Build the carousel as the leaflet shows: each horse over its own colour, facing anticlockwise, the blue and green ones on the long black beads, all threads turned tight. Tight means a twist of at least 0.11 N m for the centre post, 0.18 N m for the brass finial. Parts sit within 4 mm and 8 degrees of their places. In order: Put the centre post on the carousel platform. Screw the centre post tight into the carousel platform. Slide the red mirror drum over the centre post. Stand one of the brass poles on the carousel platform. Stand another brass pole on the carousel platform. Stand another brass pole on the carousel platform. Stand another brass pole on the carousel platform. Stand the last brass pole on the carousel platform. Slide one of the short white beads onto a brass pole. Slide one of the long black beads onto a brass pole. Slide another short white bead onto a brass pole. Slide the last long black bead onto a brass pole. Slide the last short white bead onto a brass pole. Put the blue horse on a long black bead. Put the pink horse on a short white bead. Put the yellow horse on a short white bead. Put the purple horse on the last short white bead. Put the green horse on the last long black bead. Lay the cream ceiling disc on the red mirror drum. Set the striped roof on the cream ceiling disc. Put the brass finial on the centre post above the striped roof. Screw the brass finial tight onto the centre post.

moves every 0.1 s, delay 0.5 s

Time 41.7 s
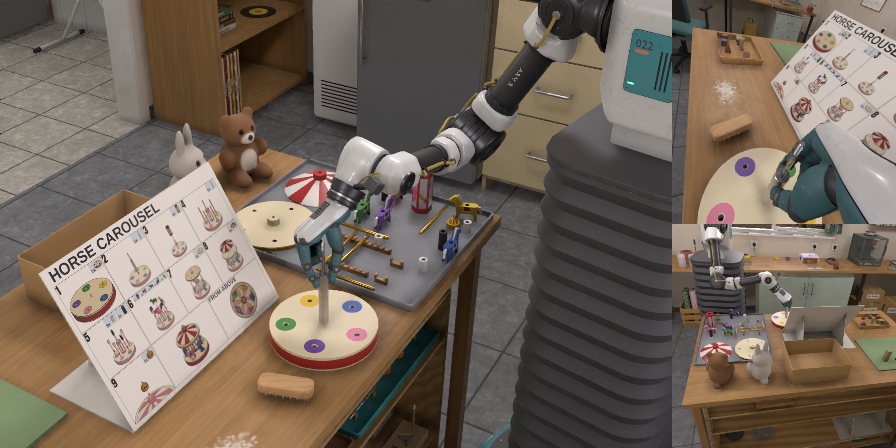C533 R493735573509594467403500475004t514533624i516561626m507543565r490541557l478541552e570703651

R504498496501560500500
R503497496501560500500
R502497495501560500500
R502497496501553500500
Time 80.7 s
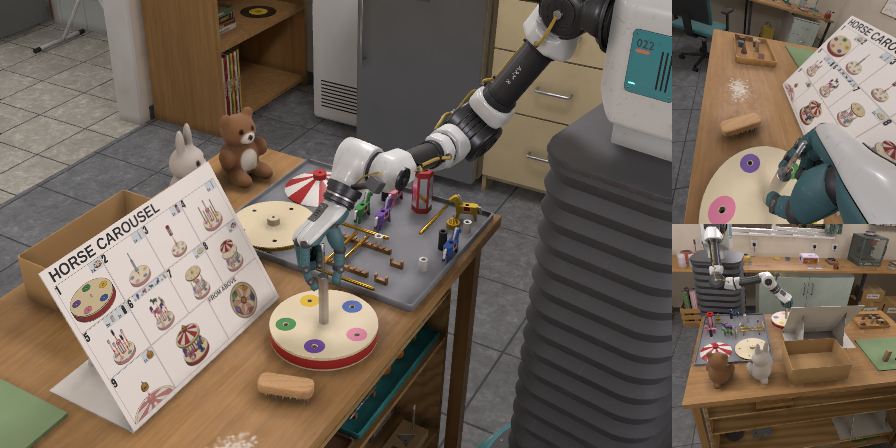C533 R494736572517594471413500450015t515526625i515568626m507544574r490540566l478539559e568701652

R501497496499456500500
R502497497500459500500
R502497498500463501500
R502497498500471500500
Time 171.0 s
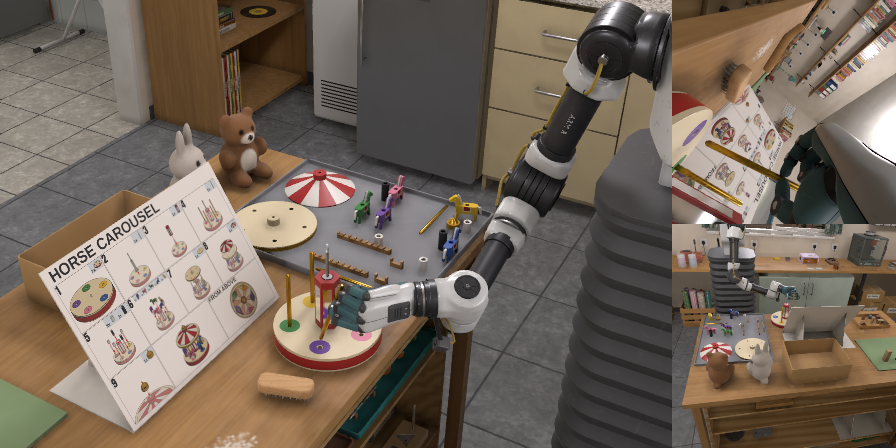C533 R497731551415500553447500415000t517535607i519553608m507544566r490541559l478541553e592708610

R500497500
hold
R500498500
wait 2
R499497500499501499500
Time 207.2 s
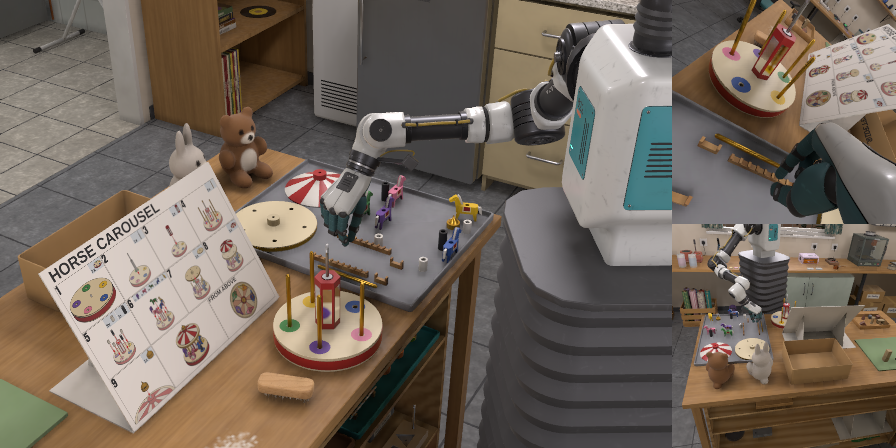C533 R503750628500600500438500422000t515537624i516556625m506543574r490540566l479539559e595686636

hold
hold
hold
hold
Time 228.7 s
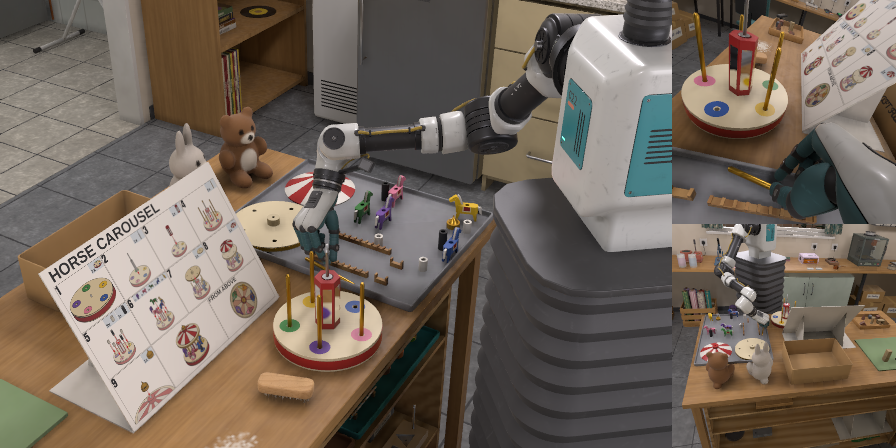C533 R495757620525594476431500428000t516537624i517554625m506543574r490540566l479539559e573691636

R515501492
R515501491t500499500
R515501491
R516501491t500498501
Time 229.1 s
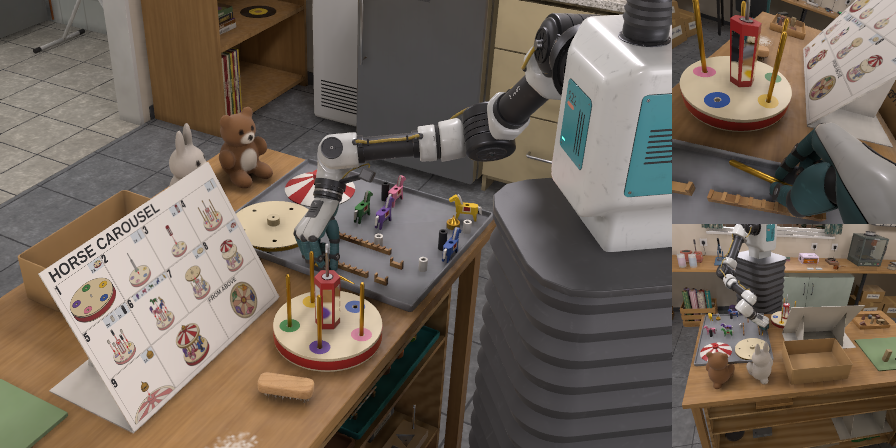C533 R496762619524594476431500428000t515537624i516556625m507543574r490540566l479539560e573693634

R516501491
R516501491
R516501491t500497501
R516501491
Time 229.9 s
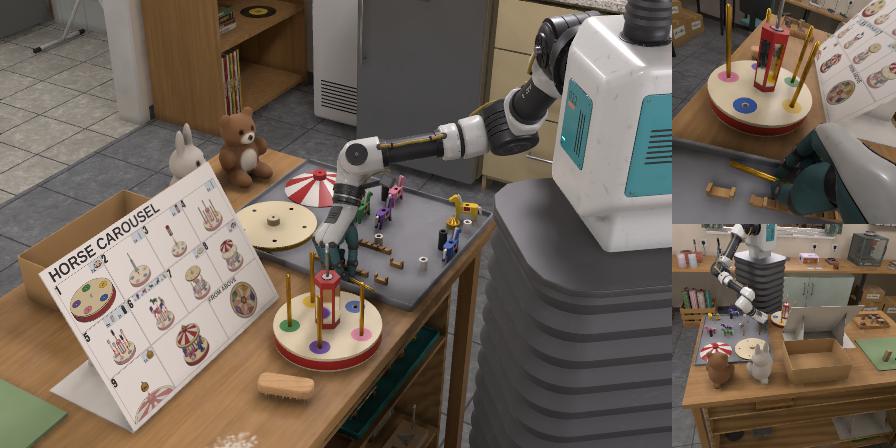C533 R506762614524594476431499428000t515539624i516557626m507543574r490540566l479539560e584692638

R508498496
R503493498
R499487499i500501500
R499481499
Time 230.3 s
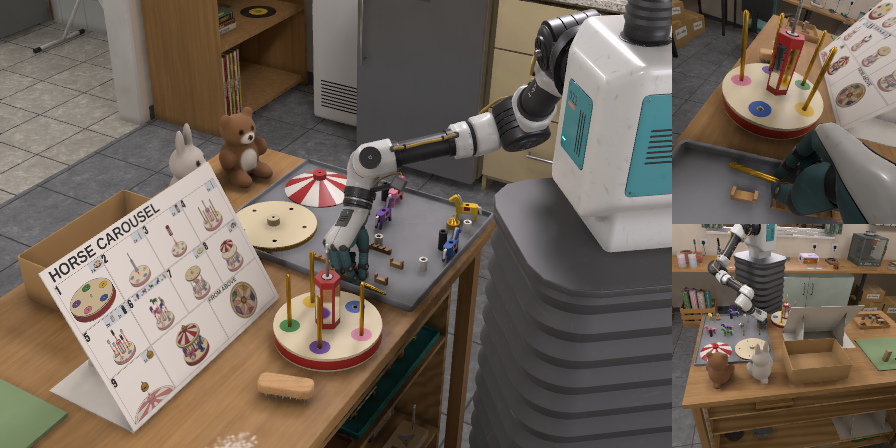C533 R511762611524594476431500428000t514538624i516557626m507543574r490540566l479539560e589690640

R500484499t501499500i500501501
Rt500501500
Rt500502499
hold
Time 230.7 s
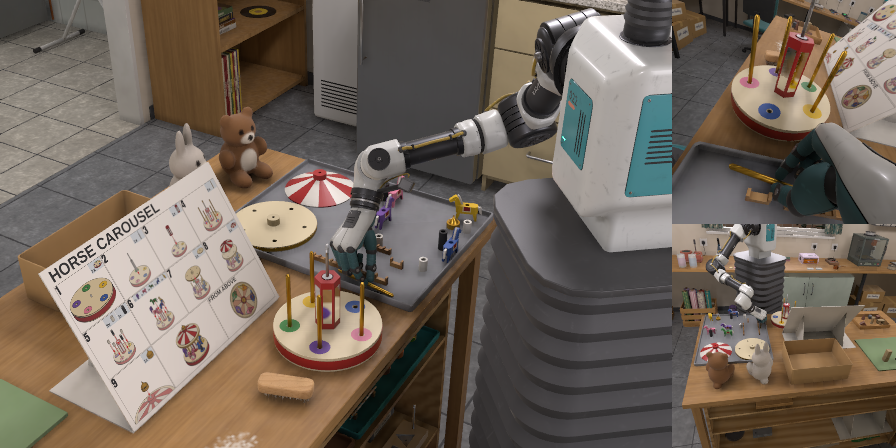C533 R514760610524594476431500428000t514536625i516555625m507543574r490540566l479539560e592688643

hold
hold
R509496491500497500500
R518493484500495500500
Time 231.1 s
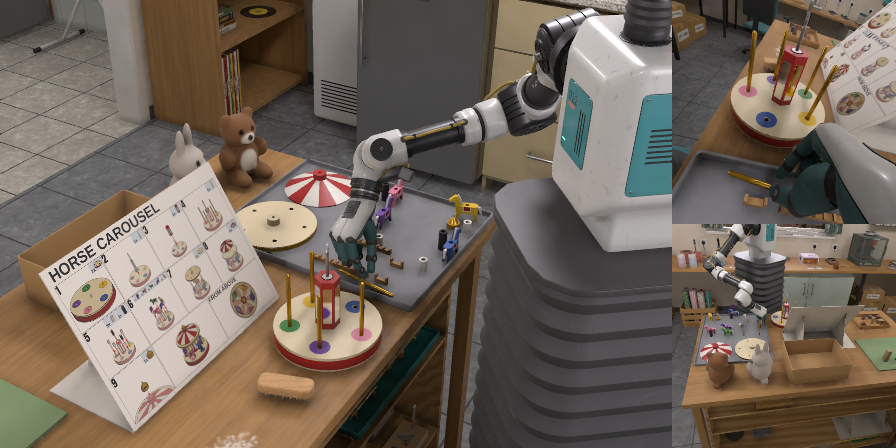C533 R514756610524594476431500428000t515535625i516557626m507543574r490540566l479539560e592685645

R521496481500495500500
R518500484500496500500
R511501490
hold
hold
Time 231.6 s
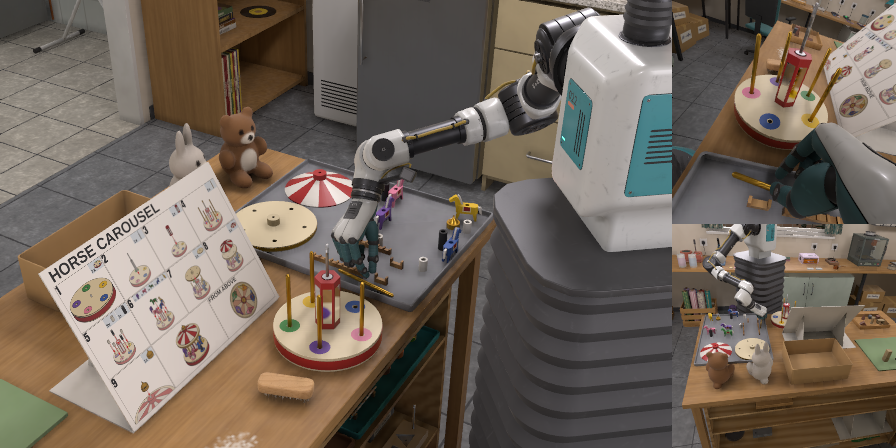C533 R516755608525594476432500426000t515537624i516556626m507543574r490540566l479539560e593685646

hold
hold
R499505499
R499511499
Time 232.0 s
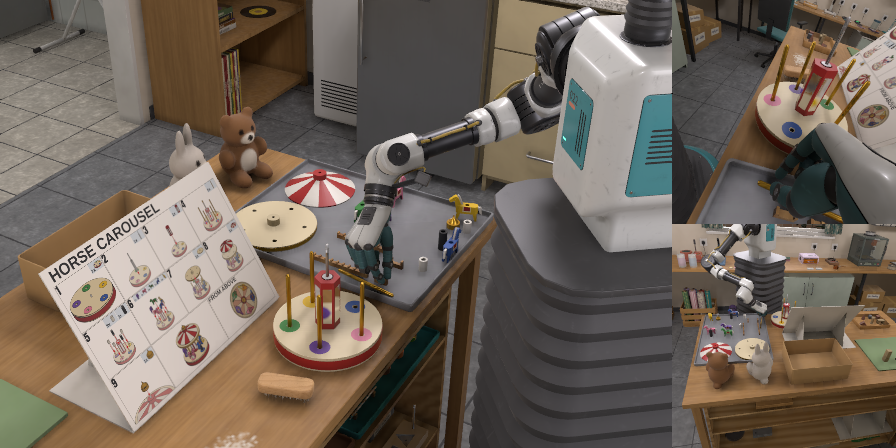C533 R522755603526594478436499423000t515537624i516556626m507543574r490540566l479539560e597684646

R499515499
R500513499
R503510499501498500500
R507506499501495500500
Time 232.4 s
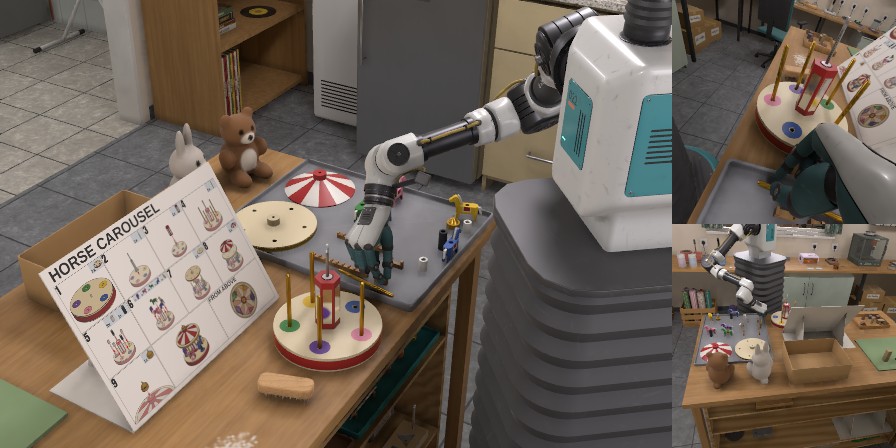C533 R522755603526594478436499423000t515537624i516556626m507543574r490540566l479539560e597684646

R511503500500493500500
R516502501500491500500
R517502501500488499500
R517502501501486499500
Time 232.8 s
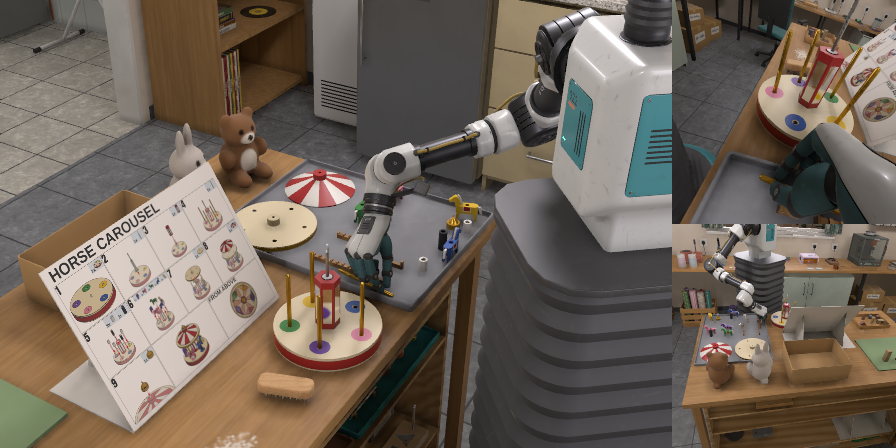C533 R522761603526594477436499423000t515537624i516556626m507543574r490540566l479539560e597689642

R516502501501483499500t499499501i500499499
R516502501500481499500
R515502501500481499500
R514502500500484499500
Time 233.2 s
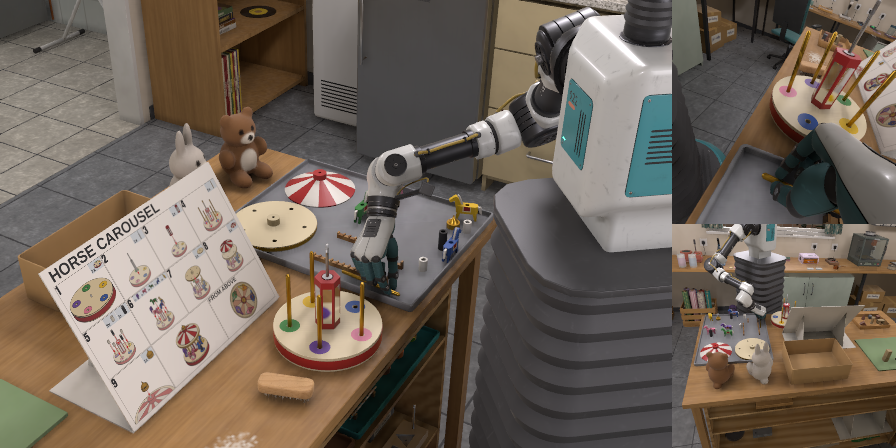C533 R526762603527594480444499417000t515538624i516557626m507543574r490540566l479539560e598689642

R514501500500488499500t500496502
R513501501500491499500t501495502
R508498501500494500500
R503493500t501495501i500498500
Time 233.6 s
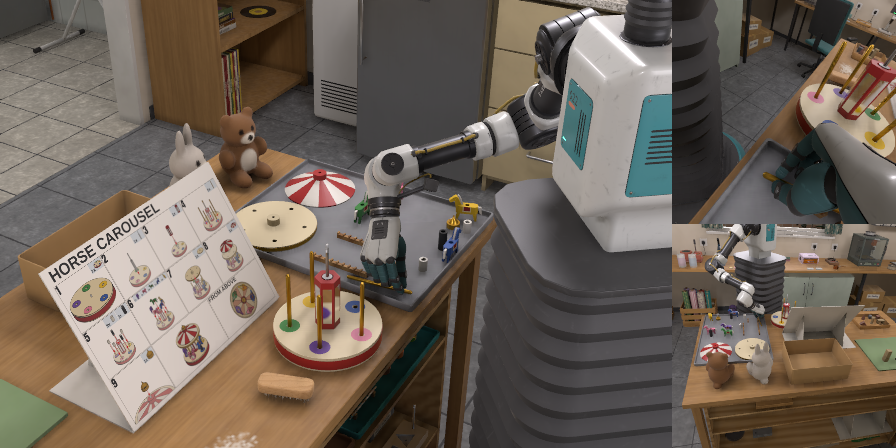C533 R532762604532594489468499405000t514540624i516558625m507543574r490540566l479539560e596690640

R500486499t501496501i500498500
R499481499t500500499i500500501
R500485498t500502499i500501500
hold
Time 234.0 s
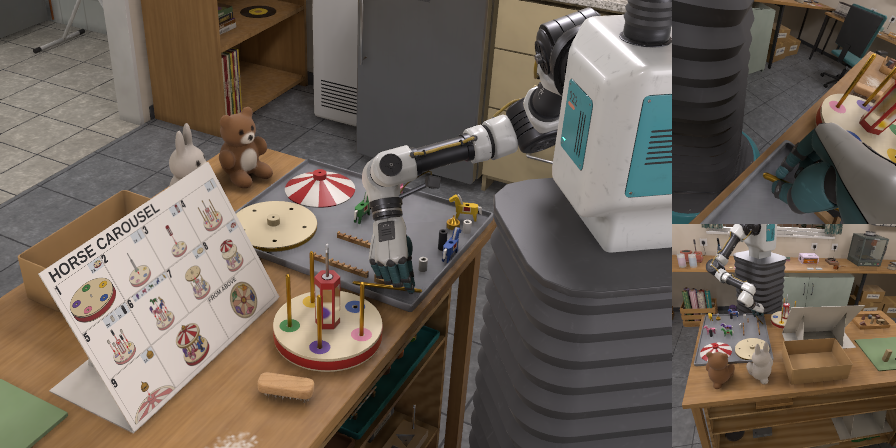C533 R536762605533594493480499402000t514539624i516557625m507543574r490540566l479539560e596691640

hold
hold
hold
hold
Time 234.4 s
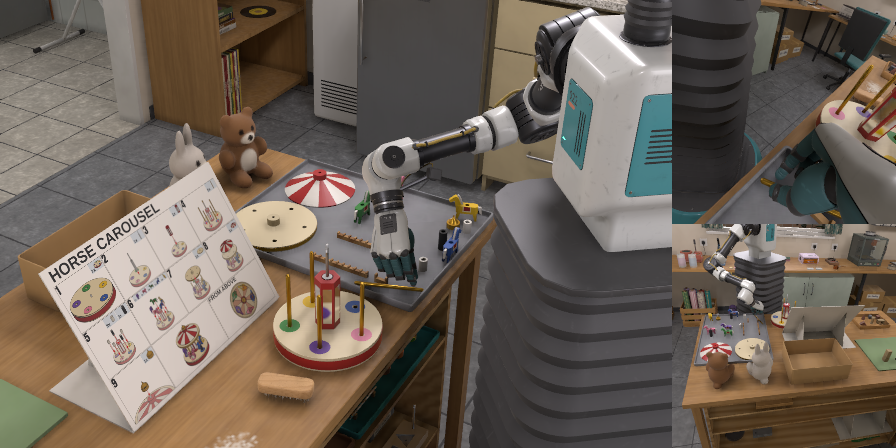C533 R536757605533594493481499402000t515536625i516556626m507543574r490540566l479539560e596688643

hold
R498499500
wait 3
R499495499502500504500
R497491500503500509500
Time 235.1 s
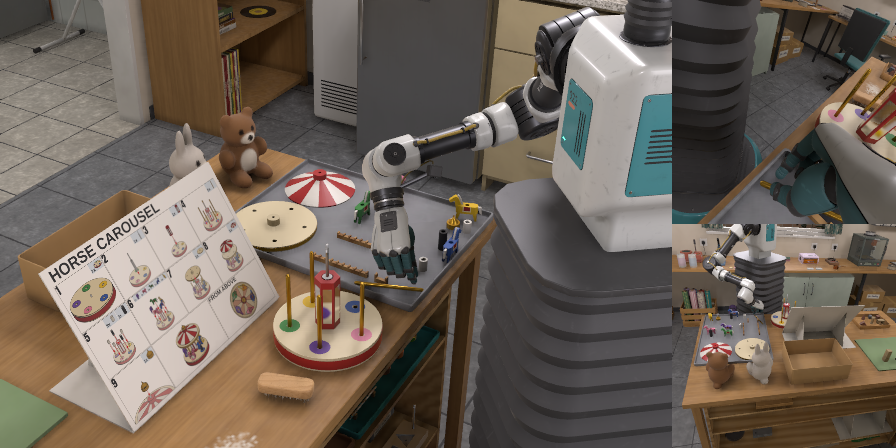C533 R536756605533594493481499402000t515537625i516557625m507543574r490540566l479539560e596686644

R496486501503500514500
R496485501503500516500
R497487500503500513500
R497490499502500509500
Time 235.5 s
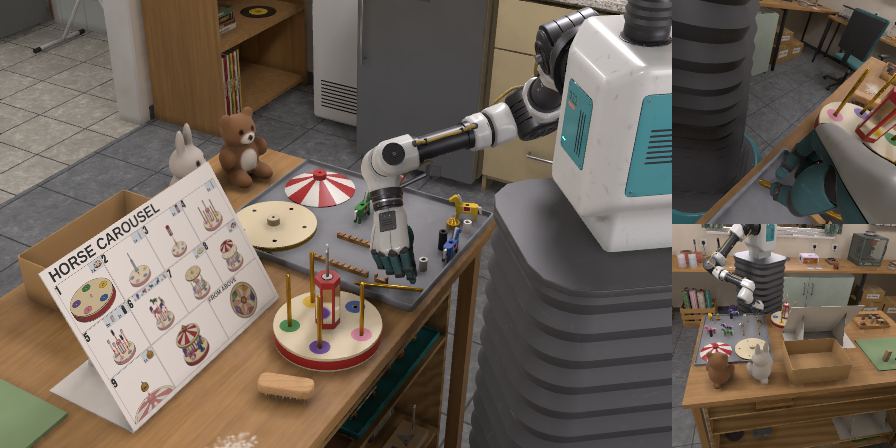C533 R536756605533594493481499402000t515537625i516557625m507543574r490540566l479539560e596686644

R498494498501500505500
hold
hold
hold
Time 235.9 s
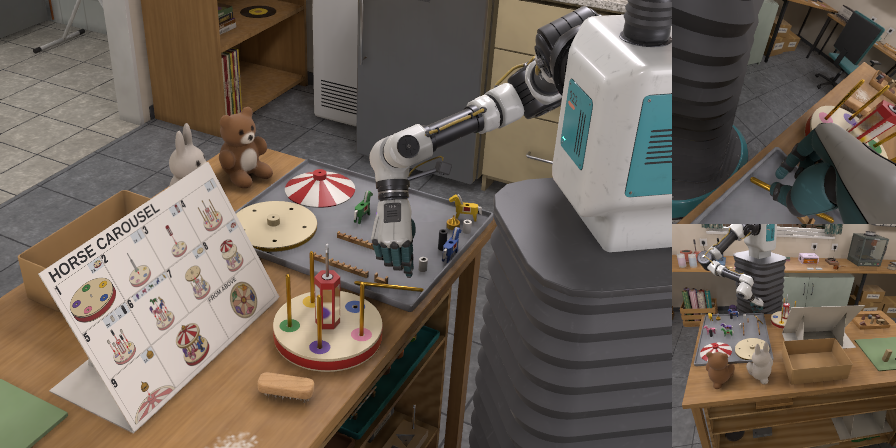C533 R534752606518598497481500402000t515537625i516557625m507543574r490540566l479539560e598676652

Rt500499500i500502501
Rt500489502i499514503
Rt500472503i499525503
Rt501466501i499538499
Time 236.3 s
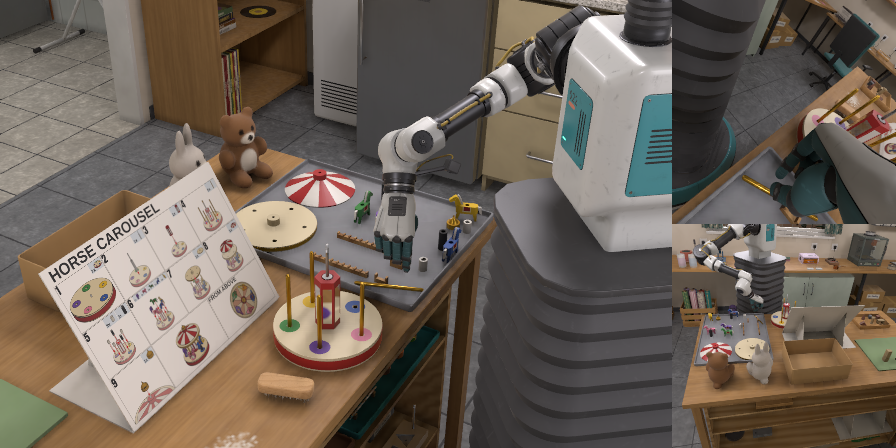C533 R533750606509600499481500402000t515537625i516557625m507543574r490540566l479539560e598668657

Rt500465497
Rt500475496i500518497
Ri501511497
hold
Ri500505498
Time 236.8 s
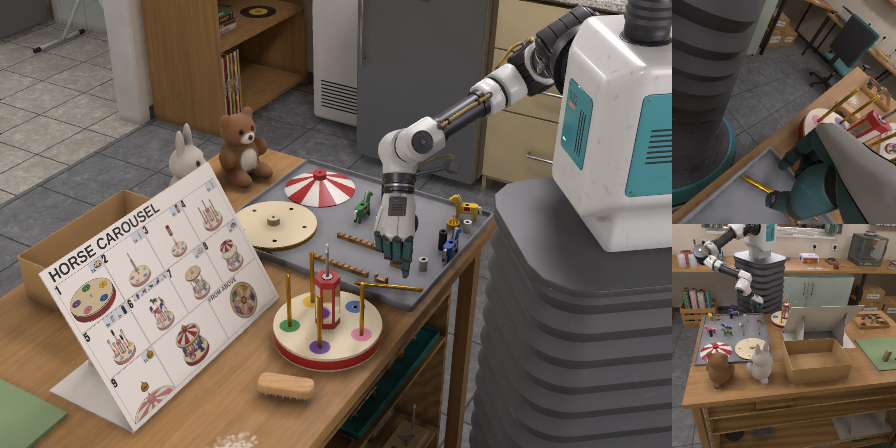C533 R533750606509600499481500402026t515519628i515576629m507543574r490540566l479539560e598668657

hold
Rt500499500
hold
R499500499500500501500t500510501i500495500
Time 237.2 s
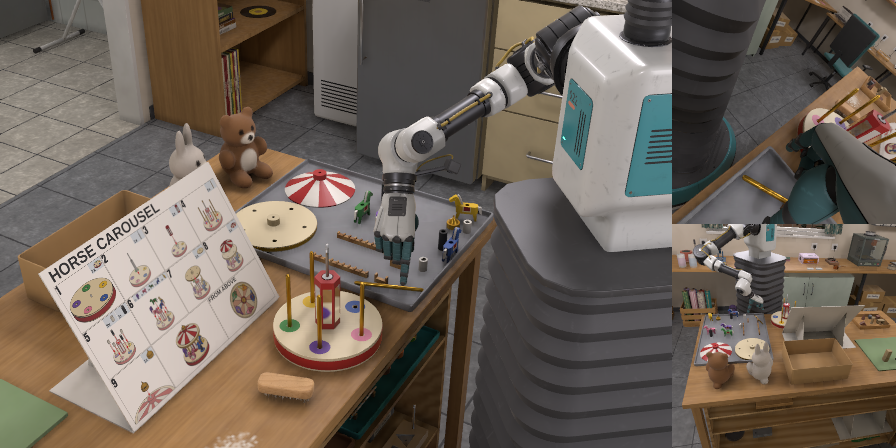C533 R533750606509600499481500402069t515489623i515602625m507543574r490540566l479539560e598668657

R499508498500500503500t500512501i500489500
R499516498501500506500t500514501
R498520497501500506500i500495498
R499519498501499505500t500505498i500492488
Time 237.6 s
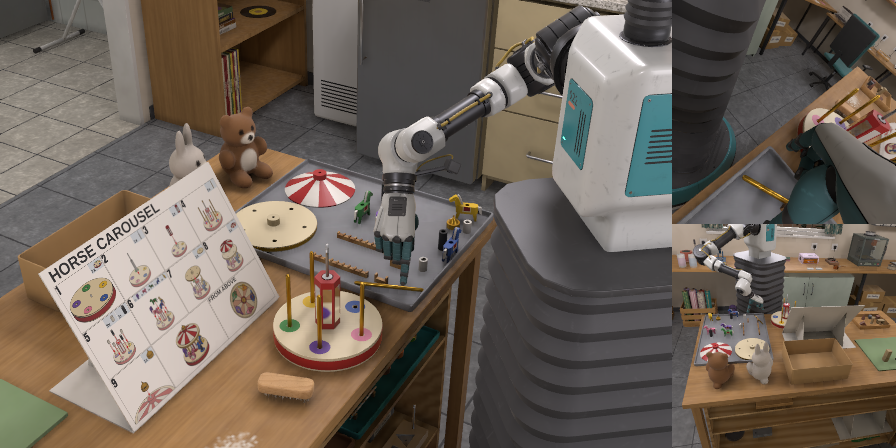C533 R533750606509600499481500402070t515488623i515601625m507543574r490540566l479539560e598668657

R499512498501500503500t500507493i501489482
Rt501511484i501490484
Rt500510484i501491492
Rt501510489i501490499
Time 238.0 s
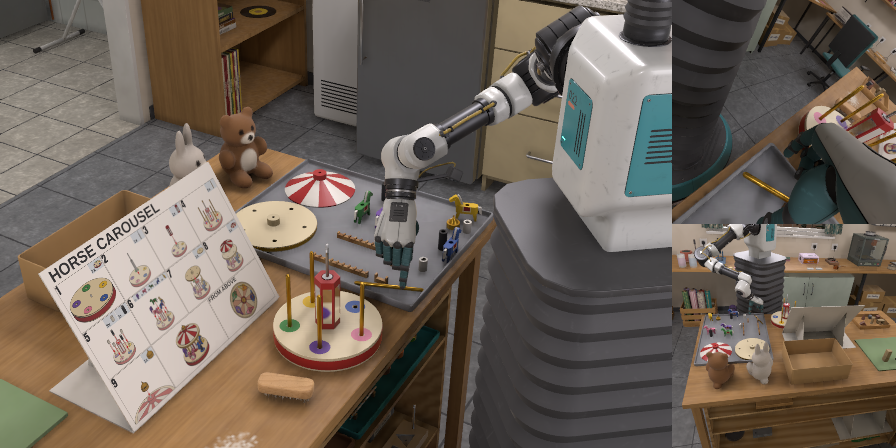C533 R533754606504600499481500402050t515502625i515590626m507543574r490540566l479539560e600672654

Rt501511495i502488500
Rt501510498i500495500
Rt501510499i501495500
hold
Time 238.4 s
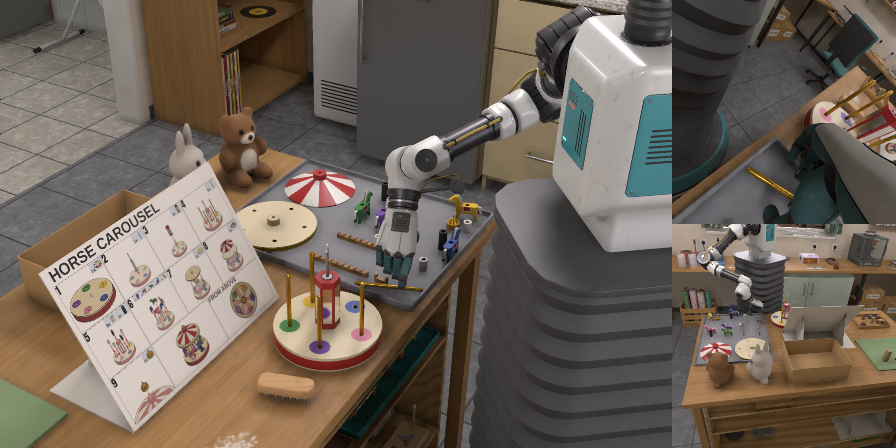C533 R532758605500600500481500402032t516513614i516577608m507543574r490540566l479539560e604679649

Rt499496500i500497499
Rt499496499i500496498m500500497r500500498l500500498
Rt500501500i499500500m499500500r500500501l499500500
Rt501503500i500501501r500500501
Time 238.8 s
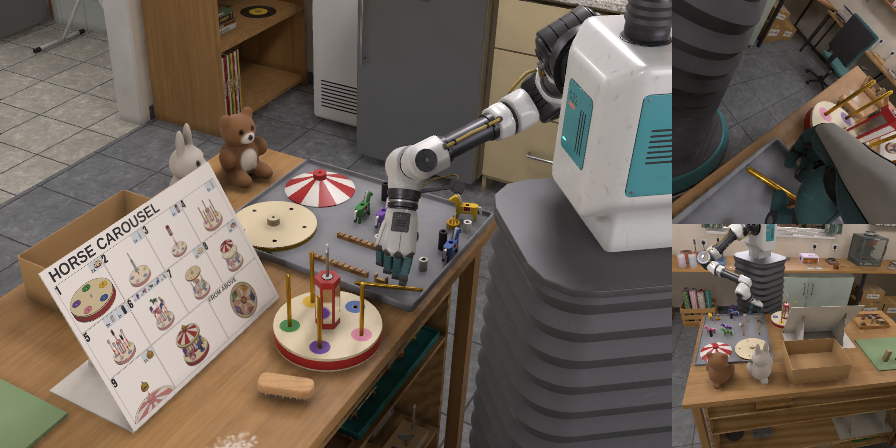C533 R532758605500600500481500402015t517525606i517566608m507543574r490540566l479539560e604679649

Rt501504501l500500501
R499503499t501500500i500499500
R499510499500499500500t500502499i500496499m500500497r500500497l501500498
R499516499t500501500i499500500m501500500r499500500l501500500
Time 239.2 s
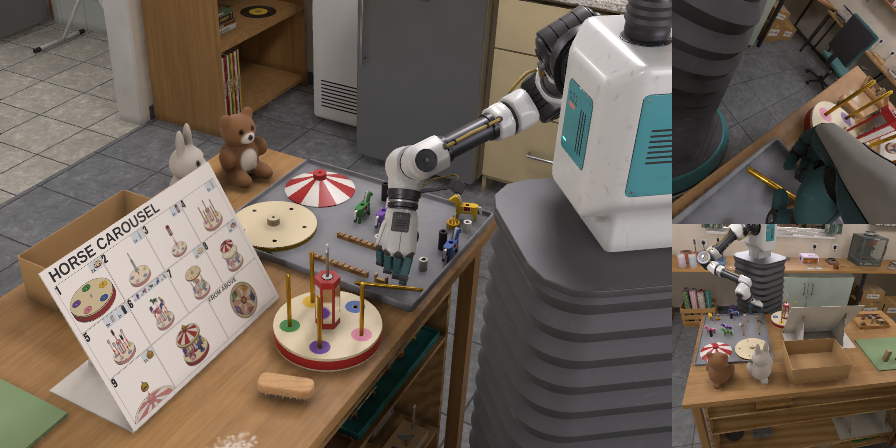C533 R532758605500600500481500402012t517526606i518562607m507543573r490540565l479539559e604679649

R499516499i500501500m500500501r500500501
R499513499l500500501
R500509499
R500505499
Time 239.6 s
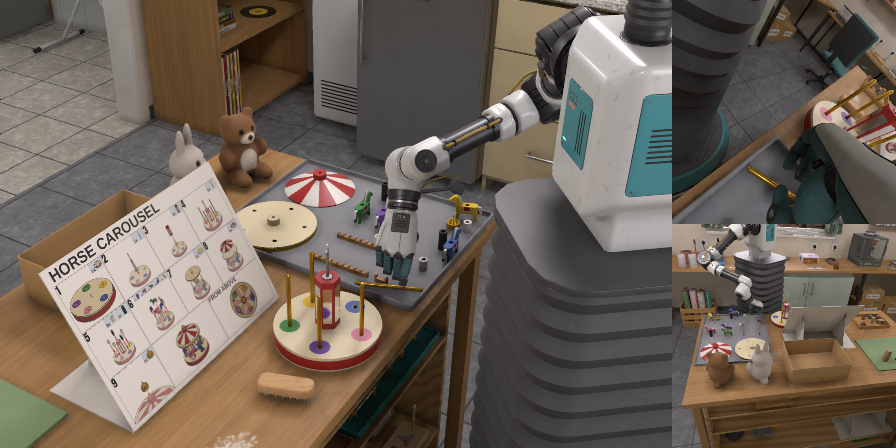C533 R532759605500600500481500402009t518529606i518563608m506543574r490540566l479539559e604679649

hold
hold
Rt500505500i500496501
hold
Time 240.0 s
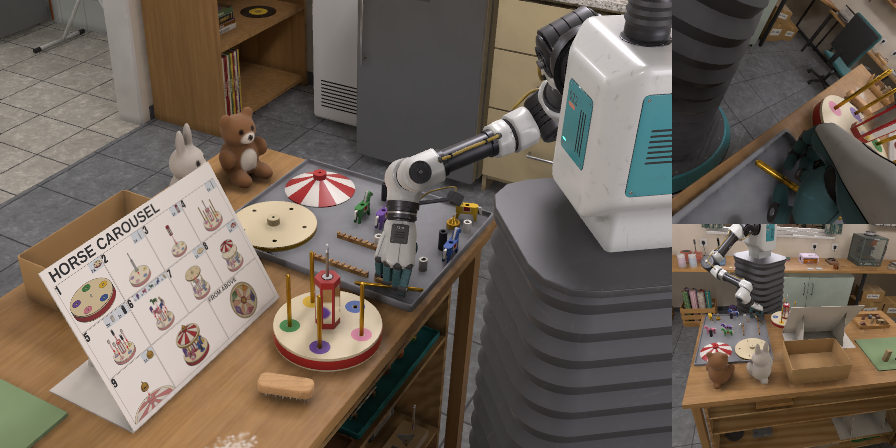C533 R532766605500600500482500402008t518530606i518563608m506543574r490540566l479539559e605686643

Ri500495500
Rt500502500i501495500
Ri501495500
Rt500502500i501495500
Rt500502500i500495500
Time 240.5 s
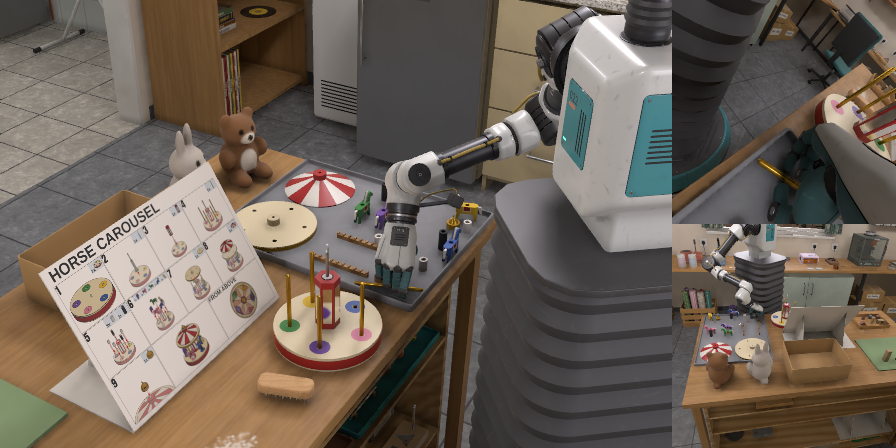C533 R532767605500600500482500402005t518532607i518562608m506543574r490540566l479539559e606688642

Rt500498500i499500500
Rt500501498i500499499m500500499r500500498l500500499
Ri501498498m500500497r500500497l501500497
R499499499t501503498i501497498
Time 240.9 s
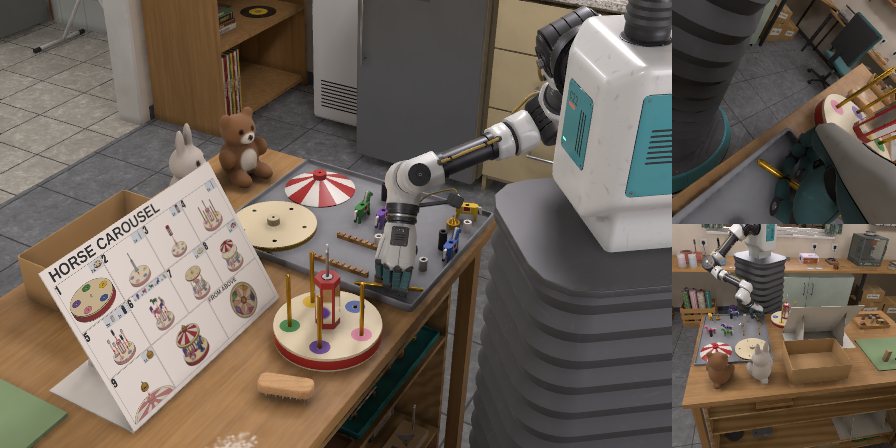C533 R532767605500600500482500402000t518535607i519556608m506543574r490540566l479539559e606687642

R499491499i500497499m500500497r500500497l501500497
R499481498500501500500m500500497r500500497
R499474497498504496500m500500497r500500497l500500498
R498471496495507492500m500500497r500500497l500501498
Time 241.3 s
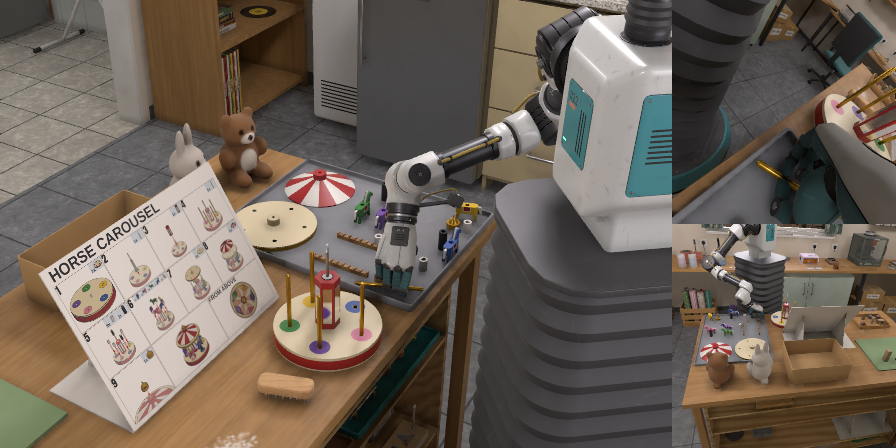C533 R532767605500600500482500402000t517535606i519555607m506543574r490540565l479539559e606687642

R496470495493510488500t500503500i501497499m500500497r500501498
R495470495492512487500l500501499
R494471494492513486500
R494472493492513486500t500503499i500496498m500501499r499501499l500501499
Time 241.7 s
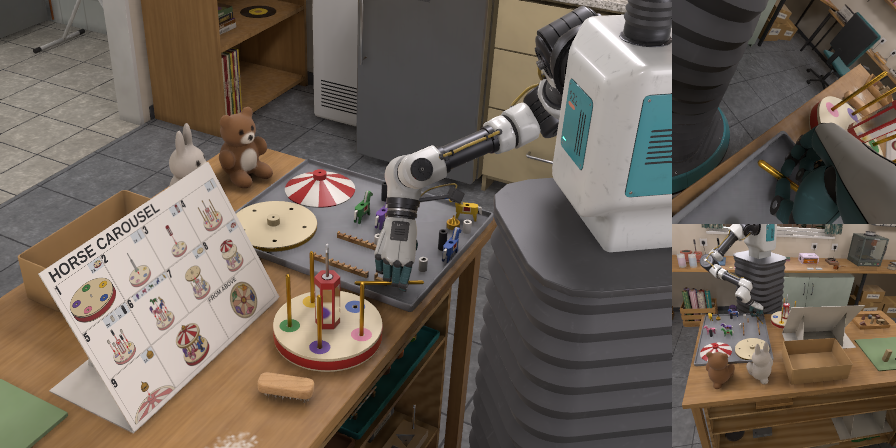C533 R532762605500600500481500402000t518536605i519554607m506543569r490540562l479539556e605685644

R494473492491512486500
R494475492491511487500
R493478492491511487500
R493480491491510487500
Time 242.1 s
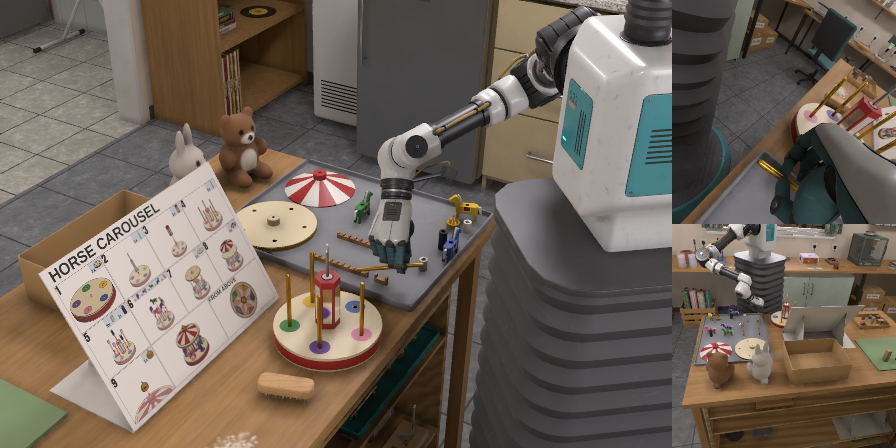C533 R531751604515598489467495406000t518536606i519554608m506543566r491541559l479540554e599674654

R493482490491509488500
R493484490491509488500
R492486490490508488500
R491487490490508488500
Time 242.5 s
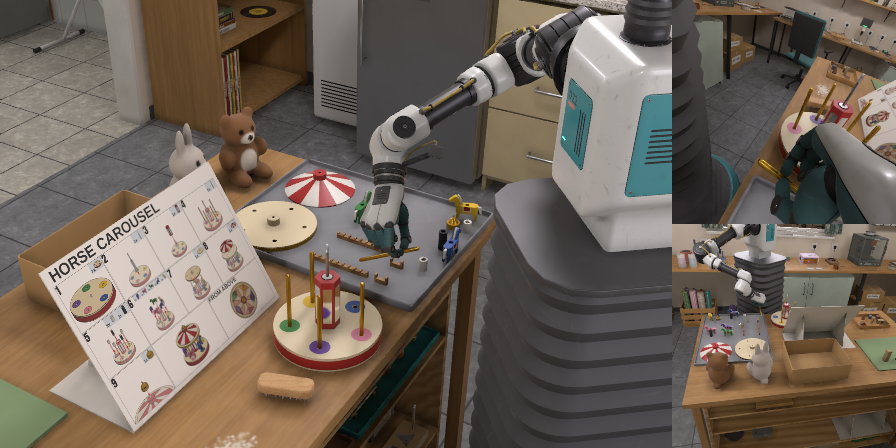C533 R530741600530592474451492413000t518536606i519554608m506544565r490541559l478541553e592664659

R490488490490508488500
R490490490490508488500
R490492489489507487500
R489494490489506488500
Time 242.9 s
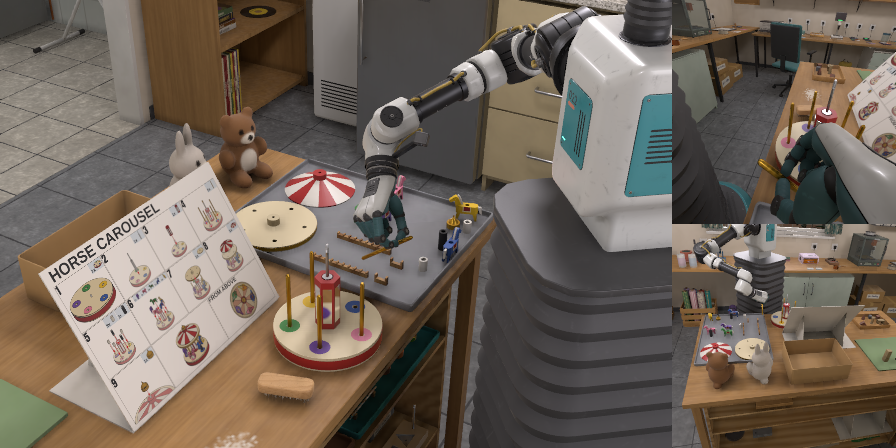C533 R527734596541581459438491422000t518536606i519554608m506544565r490541559l478541553e589663659

R488495490489506488500
R488497490489506488500
R488499490489505488500
R487500491488505489500
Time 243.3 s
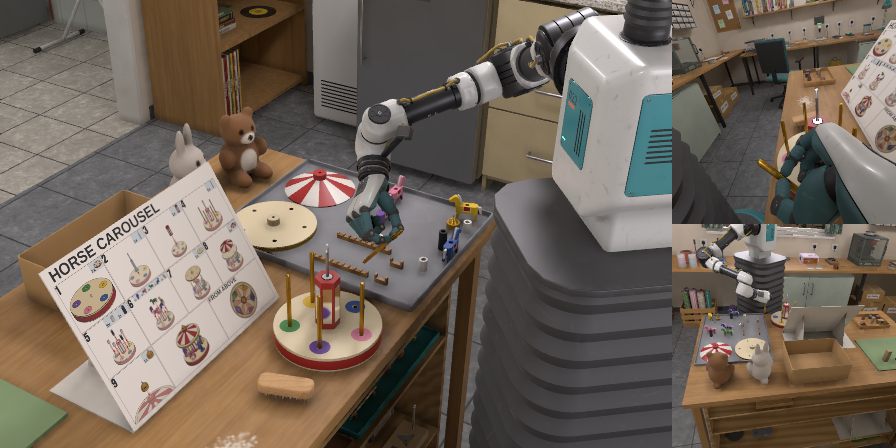C533 R524729592548567443429492430000t518536606i519554608m506544565r490541559l478541553e589670656

R487501491488504489500
R487503492488504489500
R486504492488503488500
R486505493488503488500
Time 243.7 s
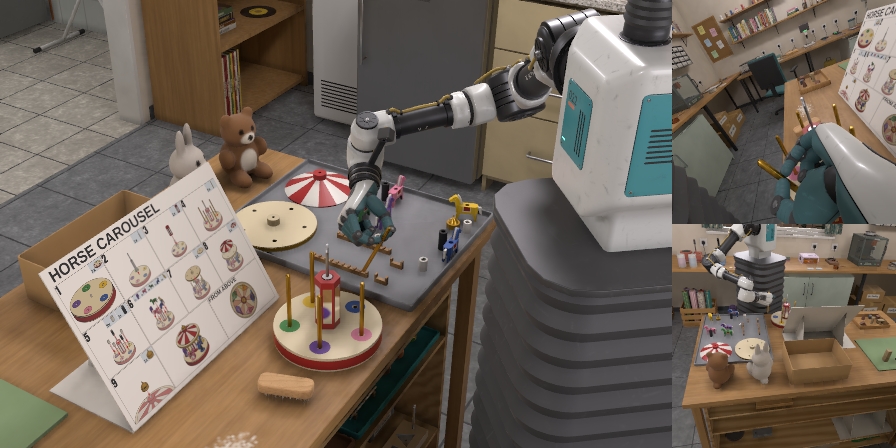C533 R520727588553548430422494437000t518536606i519554608m506544565r490541559l478541553e587680649

R486505492487502489500
R486506493488502490500
R489508494491502492500
R494509496494501495500
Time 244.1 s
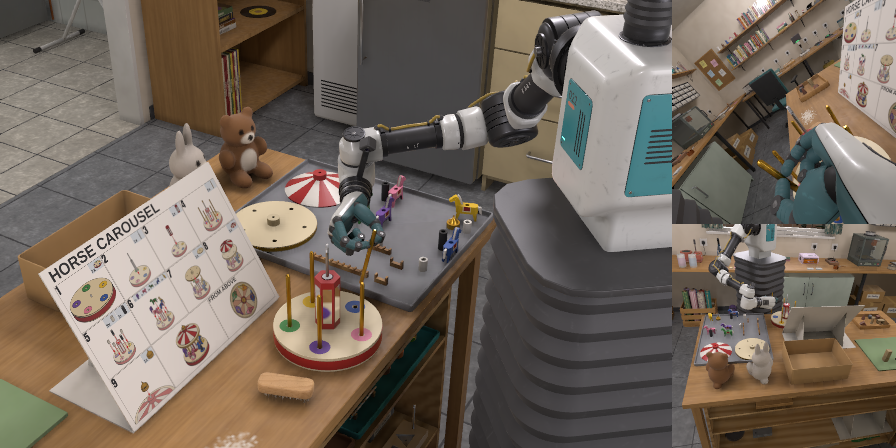C533 R515727585555527421418496442000t518536606i519554608m506544565r490541559l478541553e583689641

R498506497
hold
hold
hold
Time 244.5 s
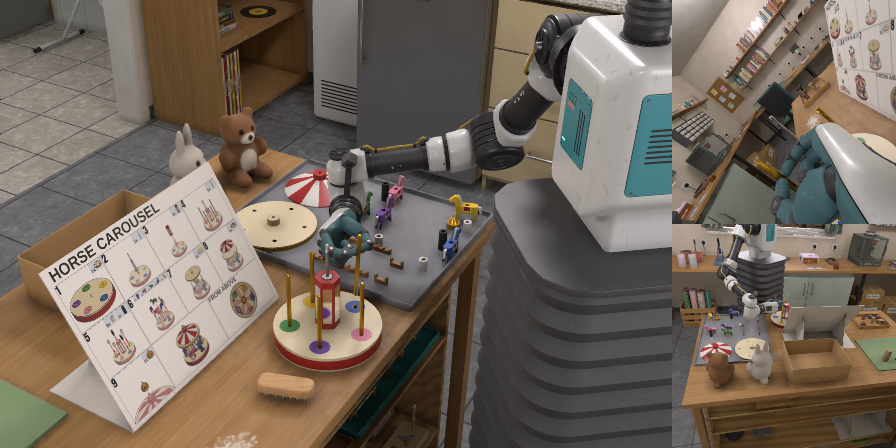C533 R509729582555505416416499445000t518536606i519554608m506544565r490541559l478541553e576696631

hold
hold
R501499499
hold
R501498499
